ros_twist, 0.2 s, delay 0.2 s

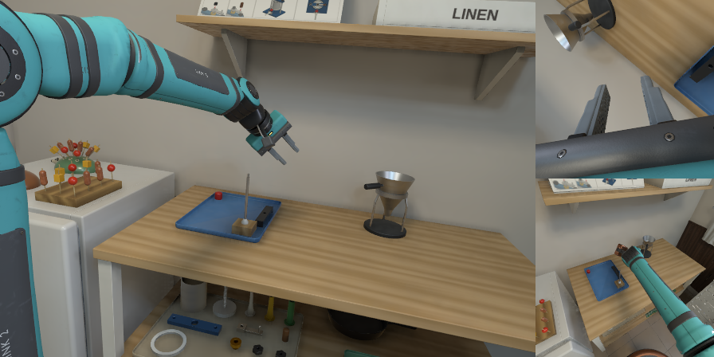R 747 -136 251, 65 -43 -63, -35 56 -75, 38. Camera -147 -384 439, 91 31 -27, 34 -94 9

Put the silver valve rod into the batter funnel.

twist: {linear: {x: -0.088, y: 0.151, z: -0.035}, angular: {x: 0.85, y: -0.55, z: -0.72}}
gripper: {position: 0.038}
